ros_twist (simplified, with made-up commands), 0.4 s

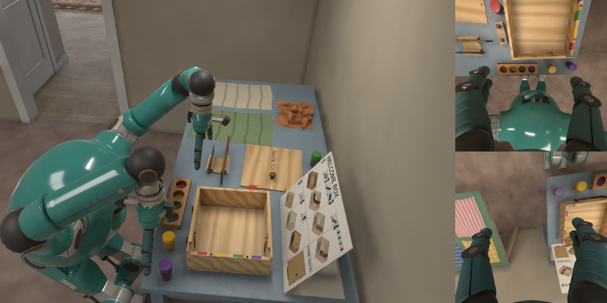R 407 -336 387, 0 0 -100, 0 100 0, 126, tips 0 -75 146, 12 74 147, -12 74 147. L 438 44 361, 0 0 -100, 0 -100 0, 126, tips 0 75 145, 12 -74 147, -12 -74 147. Base. Camera 618 -838 1090, -9 77 -63, 99 14 4

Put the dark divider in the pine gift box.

right_twist: {linear: {x: 0.000, y: 0.000, z: 0.000}, angular: {x: 0.00, y: 0.00, z: 0.00}}
right_gripper: {position: 0.126}
right_thumb: {thumb_x: 0.000, thumb_y: 0.000, thumb_z: 0.000}
right_index: {index_x: 0.000, index_y: 0.000, index_z: 0.000}
right_middle: {middle_x: 0.000, middle_y: 0.000, middle_z: 0.000}
left_twist: {linear: {x: 0.005, y: 0.076, z: -0.040}, angular: {x: 0.00, y: 0.00, z: -0.36}}
left_gripper: {position: 0.114}
left_thumb: {thumb_x: 0.000, thumb_y: -0.038, thumb_z: 0.011}
left_index: {index_x: 0.000, index_y: 0.030, index_z: 0.008}
left_middle: {middle_x: 0.000, middle_y: 0.030, middle_z: 0.008}
cmd_vel: {linear: {x: 0.001, y: -0.001}, angular: {z: 0.000}}
